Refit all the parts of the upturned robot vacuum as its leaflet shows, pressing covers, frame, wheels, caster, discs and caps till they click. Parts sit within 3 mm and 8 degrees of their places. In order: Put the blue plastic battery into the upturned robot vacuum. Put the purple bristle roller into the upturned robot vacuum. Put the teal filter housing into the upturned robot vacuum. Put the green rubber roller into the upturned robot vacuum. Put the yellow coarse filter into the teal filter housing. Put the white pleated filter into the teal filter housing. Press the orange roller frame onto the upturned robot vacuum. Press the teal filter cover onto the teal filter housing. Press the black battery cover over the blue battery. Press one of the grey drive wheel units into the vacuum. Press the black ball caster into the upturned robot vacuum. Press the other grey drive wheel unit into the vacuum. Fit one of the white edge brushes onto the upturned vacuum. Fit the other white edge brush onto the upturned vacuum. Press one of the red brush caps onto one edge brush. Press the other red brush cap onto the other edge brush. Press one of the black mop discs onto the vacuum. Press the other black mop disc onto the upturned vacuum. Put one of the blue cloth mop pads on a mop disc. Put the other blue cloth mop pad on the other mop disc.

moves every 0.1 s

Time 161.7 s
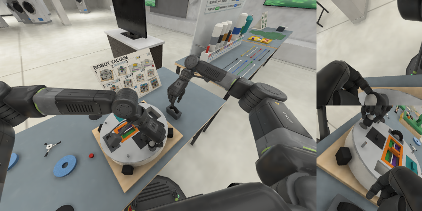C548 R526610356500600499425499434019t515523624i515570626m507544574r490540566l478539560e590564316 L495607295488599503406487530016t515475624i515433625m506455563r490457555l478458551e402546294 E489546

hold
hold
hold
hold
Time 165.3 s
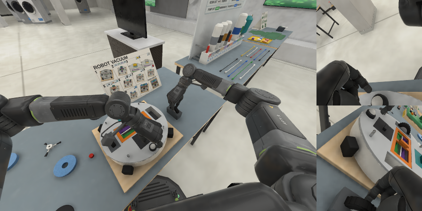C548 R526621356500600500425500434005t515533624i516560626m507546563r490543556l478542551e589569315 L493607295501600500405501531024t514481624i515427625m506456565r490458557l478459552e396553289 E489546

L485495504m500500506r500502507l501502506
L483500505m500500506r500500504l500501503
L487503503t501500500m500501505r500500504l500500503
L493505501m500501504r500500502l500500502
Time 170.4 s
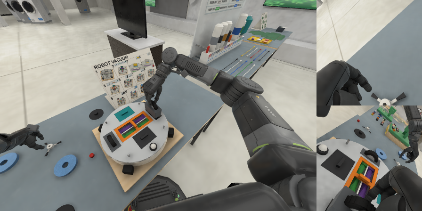C548 R494596344494599491425489435005t517533624i516560626m507546563r490543556l478542551e575562323 L362623303499600500559501419024t515480624i515426625m506457574r490460566l478461560e364552208 E489546

L502498500
R502499500 L502498500
Rt502522491
hold
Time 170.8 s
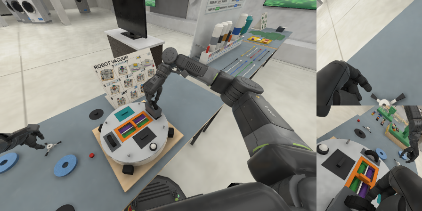C548 R494596344494599491425489435005t517533624i516560626m507546563r490543556l478542551e575562323 L362622304499600500559501419024t515480624i515426625m506457574r490460566l478461560e364552208 E489546

R502500499499499501500t501521492i503479491 L501503499
R503503500499497502500t501519493i503480492 L500513500500500499500
R503506501499496503500i503481493 L500520500
R502507501t501518494 L501521500
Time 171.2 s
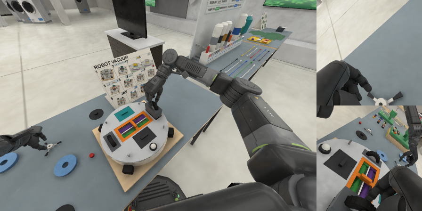C548 R495598344492599489428487432005t516533624i515560626m507546563r490543556l478542551e575563323 L362627304500600500559500419024t515480624i515426625m506457574r490460566l478461560e363552210 E489546

R501505501i503482493 L501517499t500495500i500503500
R500502501 L501511499
R501500502501500501500 L501507499t500495500i500503500
R504500502502500501500t502517494 L501504499t500496500i500503500
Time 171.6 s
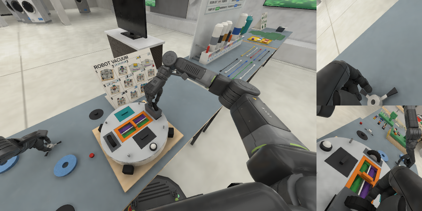C548 R495600345491599489428486432005t516533624i516560626m507546563r490543556l478542551e574564323 L362633304500600500559500419018t515476624i515429625m506457574r490460566l478461560e363553212 E489546

R505501500503500500500i503483494 Lt500497500i500503500
R502501497504500498500 Lt500497500i500503500
R499502495505500496500 Lt500497500i500503500
R497504495506500495500 Lt500497500i500503500
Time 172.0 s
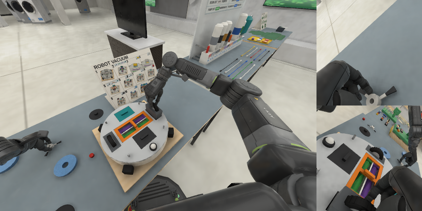C548 R495601344493600495428492431005t516533624i516560626m507546563r490543556l478542551e575564322 L362634304500600500559500419013t515472624i516432625m506457574r490460566l478461560e363553212 E489546

R497507495505500495500 Lt500497500i500503500
R499510497 Lt500499500i500501500
R500512498 Lt500494499i500506499m500500498r500500498l501500498
R501513499 Lt500490497i501510497m500500497r500500497
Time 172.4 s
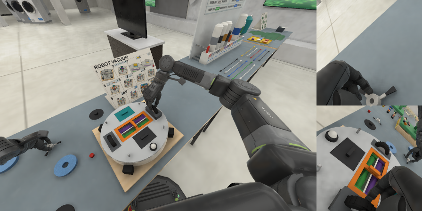C548 R494606344498600499428498431005t516533624i516560626m507546563r490543556l478542551e575565322 L362634304500600500559500419011t515471624i515433625m506457574r490460566l479461560e363553212 E489546

R501511499 Lt500489497i501511497m500500497r500500497l501500497
R501509499 Lt501487497i502512497m500500497r500500497l501500497
R501508499 Lm500500497r500500497
R501507499 Lt502487496m500500497r500500497l501500497
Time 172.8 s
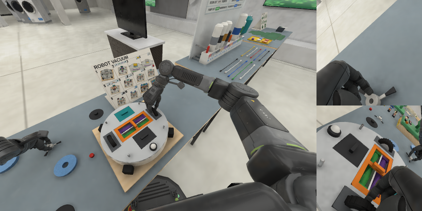C548 R494610343498600499428498431005t516533624i516560626m507546563r490543556l478542551e575567322 L362634304500600500559500419009t515469624i516434625m506457570r490460562l479461556e363553212 E489546

R501505499 Li501513496m500500497r500500497
Lm500500497l500500498
Lm500500497r500499497l500499498
R501500500e500496501 Lt501487496i502514496m500500497
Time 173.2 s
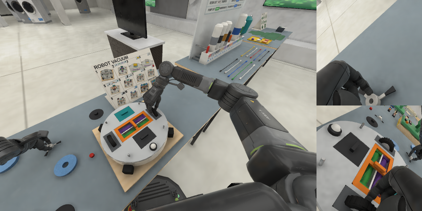C548 R494611344497600499428498431005t516533624i516560626m507546563r490543556l478542551e575568322 L362634304500600500559500419009t516469624i515434625m507457566r490460559l479461553e363553213 E489546

R501498500 Lt501486496
L501499500m500499498r499499499l500499499
Lt501485496
Rt500517494
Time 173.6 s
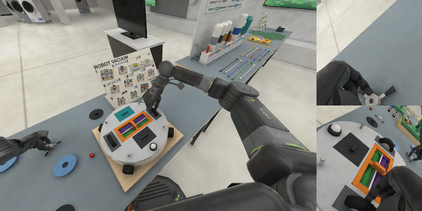C548 R494611343498600499428498431005t516533624i516560626m507546563r490543556l478542551e575566322 L362634304500600500559500419009t516469624i515434625m507456563r490459557l479459552e363553212 E489546

Lt501485495i503515495m500499499r500498499l500499499
Rt500510497i502490497 L501494500t501484495
R501500500t500501500i500499500 L502485500
Rt500499500i500501500 L510477501500504500500
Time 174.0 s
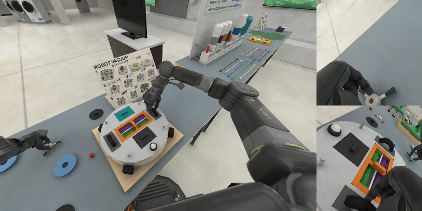C548 R494611344498600499428498431006t516532624i516561626m507546563r490543556l478542551e575566322 L362632304500600500559500419009t515469624i516434625m507455562r490457556l478458551e363553212 E489546

Rt500498500i499501500 L524476502499512500500
R502495499t500501500i500499500 L538477504500519500500
R501485499t500500499i500500499 L548479505500524500500
R506477500500503500500t500495500i500507499m500500502r500499501l500499501 L554479505500526500500
